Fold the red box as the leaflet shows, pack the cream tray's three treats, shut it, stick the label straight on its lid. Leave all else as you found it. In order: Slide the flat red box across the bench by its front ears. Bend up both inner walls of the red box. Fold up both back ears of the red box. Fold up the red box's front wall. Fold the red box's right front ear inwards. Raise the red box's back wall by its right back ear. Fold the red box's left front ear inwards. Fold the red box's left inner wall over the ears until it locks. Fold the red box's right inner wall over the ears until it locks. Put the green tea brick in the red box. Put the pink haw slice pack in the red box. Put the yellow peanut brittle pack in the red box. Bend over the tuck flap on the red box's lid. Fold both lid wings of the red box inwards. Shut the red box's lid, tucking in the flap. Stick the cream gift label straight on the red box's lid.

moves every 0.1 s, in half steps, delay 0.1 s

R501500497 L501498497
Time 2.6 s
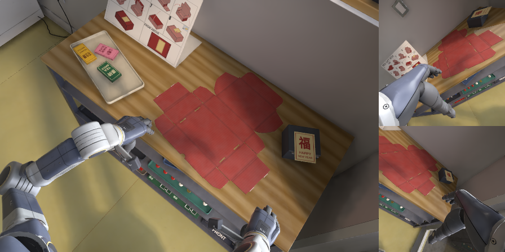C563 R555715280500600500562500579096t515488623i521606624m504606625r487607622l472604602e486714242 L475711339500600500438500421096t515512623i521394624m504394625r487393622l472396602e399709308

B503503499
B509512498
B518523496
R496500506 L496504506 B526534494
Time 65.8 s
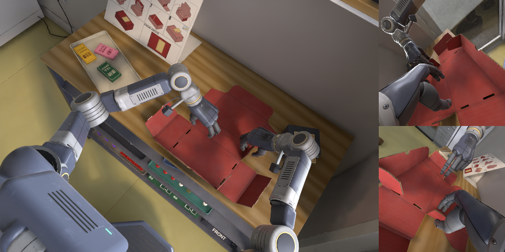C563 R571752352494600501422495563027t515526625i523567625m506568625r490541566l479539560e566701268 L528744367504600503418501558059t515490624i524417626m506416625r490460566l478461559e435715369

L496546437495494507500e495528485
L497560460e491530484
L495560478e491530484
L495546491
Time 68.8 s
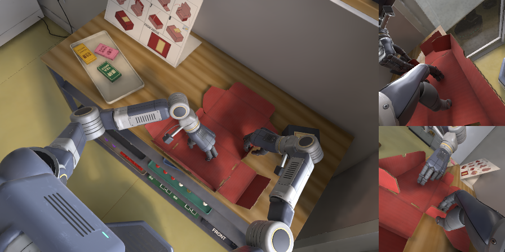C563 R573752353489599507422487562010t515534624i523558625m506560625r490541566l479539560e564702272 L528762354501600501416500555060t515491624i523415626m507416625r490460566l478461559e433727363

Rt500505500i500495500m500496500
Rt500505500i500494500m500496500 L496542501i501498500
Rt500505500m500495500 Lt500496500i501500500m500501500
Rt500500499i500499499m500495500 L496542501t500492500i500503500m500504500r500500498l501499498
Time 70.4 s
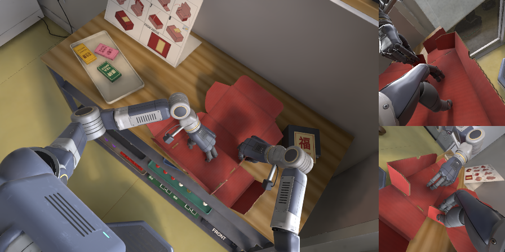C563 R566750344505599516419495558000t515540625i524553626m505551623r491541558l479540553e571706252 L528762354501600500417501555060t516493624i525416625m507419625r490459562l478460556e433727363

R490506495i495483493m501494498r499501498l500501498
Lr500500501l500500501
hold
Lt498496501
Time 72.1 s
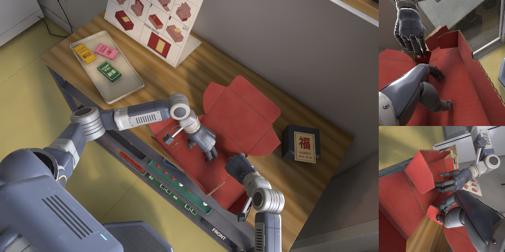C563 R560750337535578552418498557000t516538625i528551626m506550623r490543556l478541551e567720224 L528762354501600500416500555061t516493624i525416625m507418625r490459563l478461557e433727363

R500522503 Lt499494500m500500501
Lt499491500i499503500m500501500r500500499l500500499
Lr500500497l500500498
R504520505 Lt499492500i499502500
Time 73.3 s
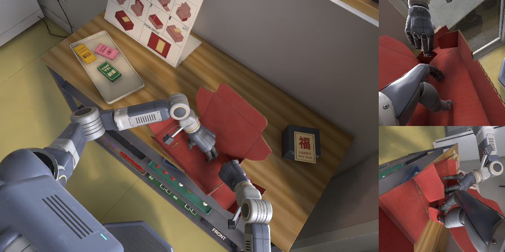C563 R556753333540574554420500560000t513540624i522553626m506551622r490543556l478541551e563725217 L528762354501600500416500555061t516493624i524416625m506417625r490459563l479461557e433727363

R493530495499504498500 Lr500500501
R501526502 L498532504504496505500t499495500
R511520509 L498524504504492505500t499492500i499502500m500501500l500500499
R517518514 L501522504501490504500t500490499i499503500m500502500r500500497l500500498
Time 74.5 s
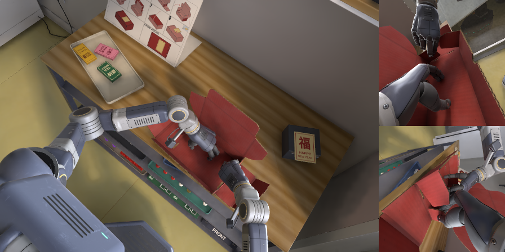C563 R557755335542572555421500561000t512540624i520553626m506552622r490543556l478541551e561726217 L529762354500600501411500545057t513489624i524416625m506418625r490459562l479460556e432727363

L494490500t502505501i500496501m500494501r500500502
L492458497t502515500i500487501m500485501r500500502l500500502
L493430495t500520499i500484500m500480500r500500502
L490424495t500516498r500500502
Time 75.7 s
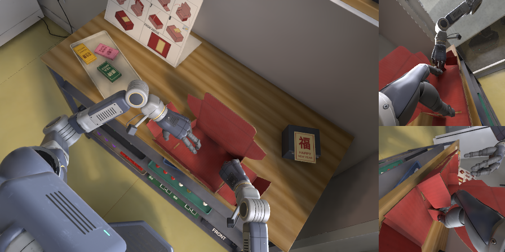C563 R558756336543572554421500562000t512540624i520553626m506552622r490543556l478541551e561727217 L507738351526596488415529543096t515510623i524398625m506396625r490460566l478461559e411734357

L421496494482502470500
L427496494484500472500e467548410
L456496495490500482500e482526445
L485500497
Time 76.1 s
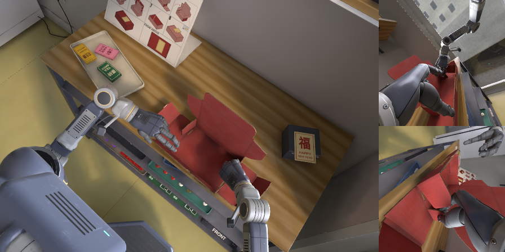C563 R558756336543572554421500562000t512540624i520553626m506552622r490543556l478541551e561727217 L492736350547585477424552538096t515510623i524398625m506396625r490460566l478461559e401747336

hold
hold
hold
hold
L502502499
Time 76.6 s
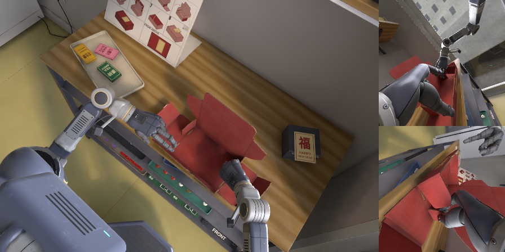C563 R558756336543572554421500562000t512540624i520553626m506552622r490543556l478541551e561727217 L491736350547585476424553538096t515510623i524398625m506396625r490460566l478461559e400748334

L503502500
hold
hold
hold
R502516499 L500526500
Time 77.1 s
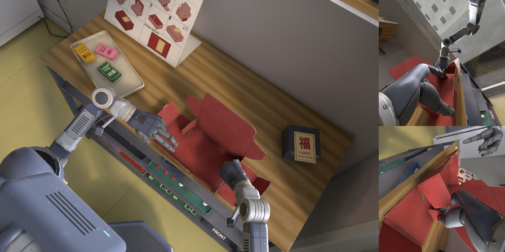C563 R558756336543572554421500562000t512540624i520553626m506552622r490543556l478541551e561727217 L491736350547585476424553538096t515510623i524398625m506396625r490460566l478461559e400748334

R502522499 L501554502500498500500
R502526499 L501564504500496500500
R502528499 L504556507500496500500
R503528497 L516526518
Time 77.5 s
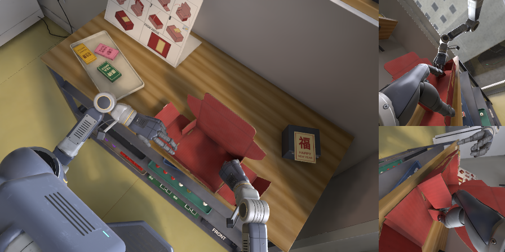C563 R558756336543572555421500562000t512540624i520552626m506552622r490543556l478541551e561727217 L492745350548585477424553537096t515510623i524398625m506396625r490460566l478461559e402751328

R503528497 L529496531499502498500
R502528499493500504500 L537482534499504496500
L542482527498506494500e508474559
L545484519498508494500
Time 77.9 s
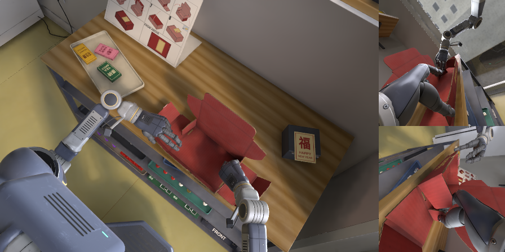C563 R558757336543572555421500562000t511540624i520552626m506552622r490543556l478541551e561727217 L497747356549584475425554537096t515511623i524398625m506396625r490460566l478461559e403749334

L549486511498508494500
L551492501498508494500t500497501
L552496493496506493500
L549502484496506493500
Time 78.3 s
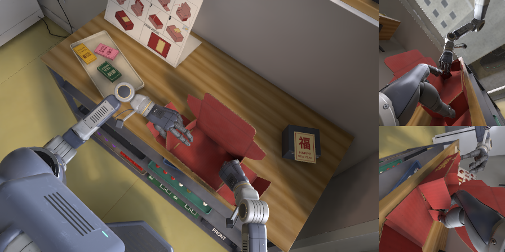C563 R558757336543572555421500562000t511540624i520552626m506552622r490543556l478541551e561728217 L507744358550581471430558541096t515512623i524398625m506396625r490460566l478461559e408744344

L543506479498506494500t500497501
L527506485497504497500
Lt500498500
hold
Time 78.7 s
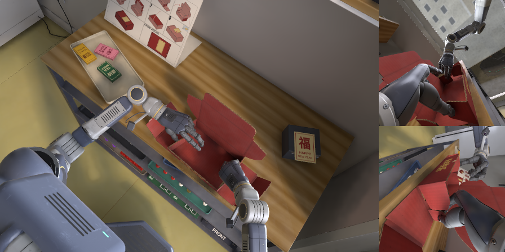C563 R558757336543572555421499562000t511540624i520552626m506552622r490543556l478541551e561728217 L515744355552579467433561542096t515510624i524398625m506396625r490460566l478461559e413744346

hold
Lt500498500
Lt501497501
L501498502
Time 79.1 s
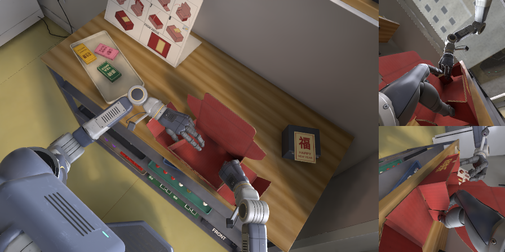C563 R558757336543572555421499562000t511540624i520552626m506552622r490543556l478541551e561728217 L516744355552579467434562542096t515509623i524398625m506396625r490460566l478461559e413744346

hold
L503500500
Lt499497500
hold
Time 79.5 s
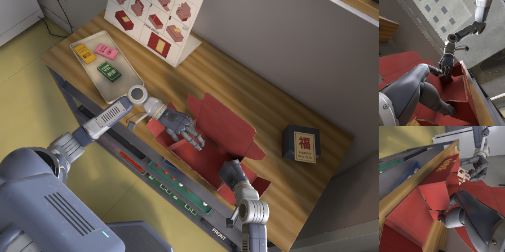C563 R558757336543572555421499562000t511540624i520552626m506552622r490543556l478541551e561728217 L516744355552579467434562542096t516509624i524398625m506396625r490460566l478461559e413744346

hold
Lt498498500
hold
hold
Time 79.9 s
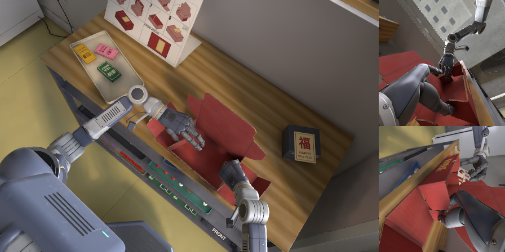C563 R558757336543572555421499562000t511540624i520552626m506552622r490543556l478541551e561728217 L516744355552579467434562542095t516507623i524398625m506396625r490460566l478461559e414744346

hold
Lt499498501
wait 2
Lt499499500
L502502499t499496502i500501500m500503500
L507506489499502498500t500497501i500510500m500511500
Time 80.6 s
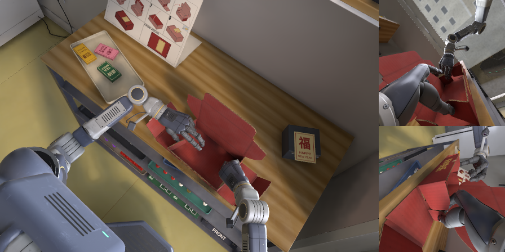C563 R558757336543572555421499562000t511540624i520552626m506552622r490543556l478541551e561728217 L516744355552579467434562542095t515507624i524398625m506396625r490460566l478461559e414744346

L511512480499504496500t500498501m500512500
L512518474499506496500t500501500m500512500
L508520472497506497500i500507499m500512500
L502522472496506495500i500511500m500512500e497510484
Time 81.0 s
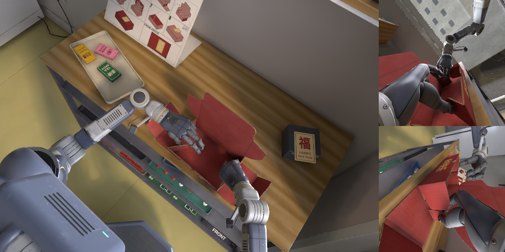C563 R558757336543572555421499562000t511540624i520552626m506552622r490543556l478541551e561728217 L517746351553577465436563544082t515505625i524408626m506408625r490460566l478461559e415745344

L497522471496506495500t501501500i500511500m500512500
L492522472497504497500t501501500i500511500m500512500
L488522474497504497500t501502500i500512500m500512500
L490518485i500512500m500507500
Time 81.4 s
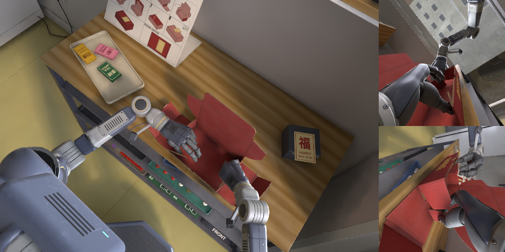C563 R558757336543572555421499562000t511540624i520552626m506552622r490543556l478541551e561727217 L517750345553575461440566544070t515507625i524420626m506423626r490460566l478461559e414748340

L495510497i500506500m500506500
L499500514500498503500t502502500i500503500m500501500
L502490530501496504500t502495501i500503499m500504499r500500499
L500484537504494505500t502485502i499507498m500507497r500500497l501500498
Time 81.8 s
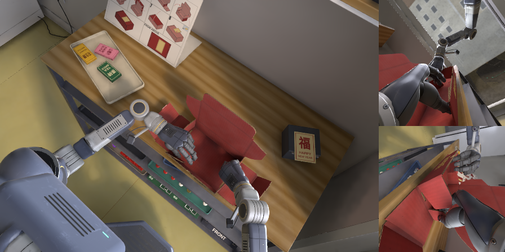C563 R558757335543572555421499562000t511540624i520552626m506552622r490543556l478541551e561727217 L515752344553575460440566545059t514506625i524430626m506432626r490460566l478461559e413749338

L496486538507494505500t502475502i499511497m500511496
R503524500491500505500 L489490533519494510500t502476500i499510497m500510496r500500497l501499497
R504520502490500506500 L484496524533494517500t501482499i499507498r500500497l501500497
R504516502490500506500 L479500521541494520500t501489498i499505499m500503499r500500497l501500498e478476527
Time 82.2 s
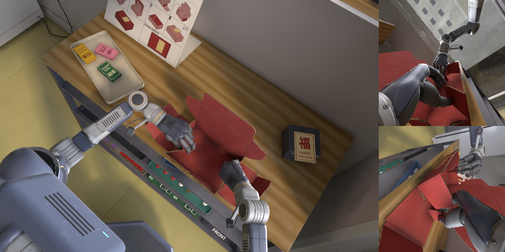C563 R558757336542572555421499562000t511540624i520552626m506552622r490543556l478541551e561727217 L514750352551580468435560547028t515485627i523441623m506442622r490460563l479460557e413746343

R505512503490500506500 L477502522541496520500t499497498i501491503m500490504r500500502l500500502e477474528
R505510503490500506500 L476502524538496520500t499497499r500501503e480476525
R507506502491500505500 L474502522537496518500e483478523
R506506500494500505500 L480502514526496512500r500500502l500500502
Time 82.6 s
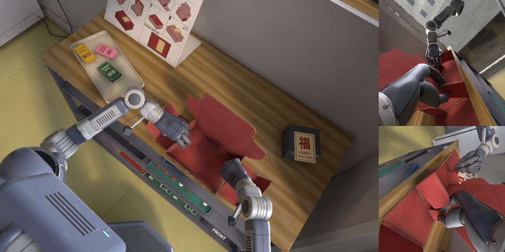C563 R558756336540576551421500562000t512540624i520552626m506552622r490543556l478541551e563725220 L509751358538592496426533559023t515475625i523437624m506437624r490460563l479460557e408741349

L490502506
L497500503501500502500l500501501
Lr500500501
hold
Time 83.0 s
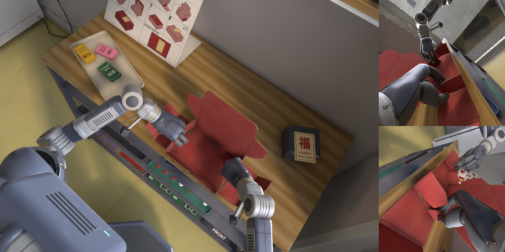C563 R559756336539577551421499562000t512540624i520552626m506552622r490543556l478541551e564725220 L506751361533594508423522561024t515473625i523434625m506434625r490460565l479461559e406739350

hold
R502512499499500498500e501496502 L496500498t500493499i500504500m500504500
R502512499500500497500 L492502499502498499500
R502512499502500496500 L492502499i500504500m500504500
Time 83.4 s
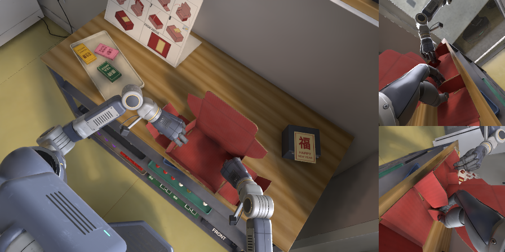C563 R558756336540576551421500561000t512540624i520552626m506552622r490543556l478541551e564724220 L505751361533594508423522560020t515471624i523436625m506435625r491460566l479461559e406739350

R500512497505502496500 L493500498502500499500t500496500i500504500m500504500
R500512497503502497500 L494500500i500504500m500504500
R502512499502500496500t505526488 Lt500497500i500504500m500504500
R502512499503500495500 Lt500497500i500504500m500504500
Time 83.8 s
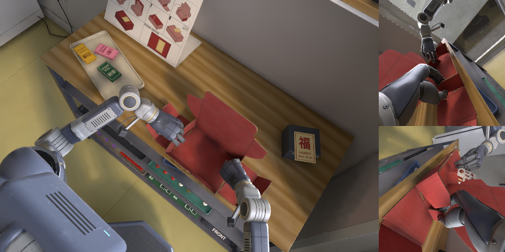C563 R558756336543572554421500562000t512540624i520552626m506552622r490543556l478541551e562726218 L504751361534594509423522560009t515465624i523441625m506441625r491460566l479461559e405740349

R502512499505500496500 Lt500496500i500504500m500504500
R503512497503500497500 Li500504500m500504500
R503512497502500496500 L502502499498500501500t500496500i500505500m500504500
R502510499503500495500 L508506503491506511500t500496500i500505500m500504500
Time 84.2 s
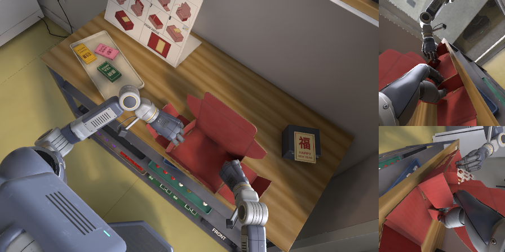C563 R558756336545568558421500562000t512540624i520552626m506552622r490543556l478541551e560728216 L504751361534594509423522560002t515462624i524445625m506445625r491460566l479461559e405740349

R502510499503500495500 L516510510481512521500t501496499i500501499m500501499
R500512500505502496500 L520514511475514526500t502487495i498505497m500505497r500499498l500499498
R500512500505506496500 L518516511474510525500t503478490i497509495m499509495r500500497l501500497
R500512500509506489500 L513516512473504523500t503476489i497512495m499511494
